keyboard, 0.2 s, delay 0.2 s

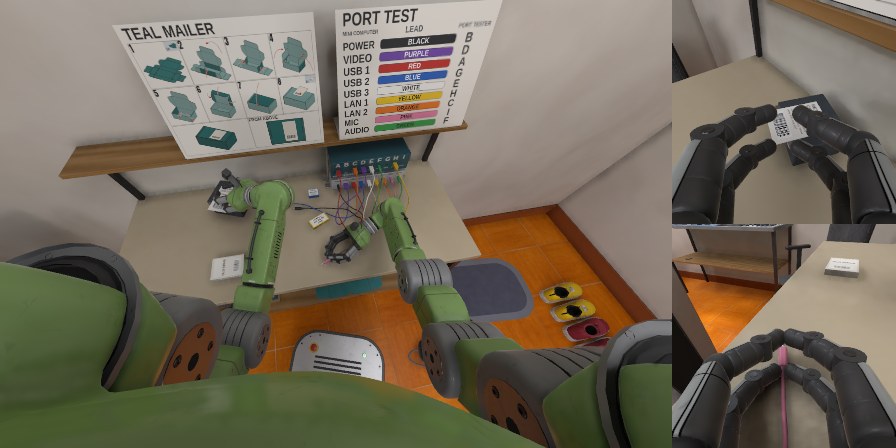R -17 708 308, -80 34 -50, -53 -1 85, 0, tips 18 -5 146, 18 7 146, -18 7 146, -18 -10 147. L -342 548 444, -78 47 41, 47 0 88, 13, tips 18 15 146, 18 -14 147, -18 -15 147, -18 14 147. Base. Camera 735, 0 85 52, 100 0 0

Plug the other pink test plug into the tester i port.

R> d9 r22 s1 e3 thumb 0 1 -1
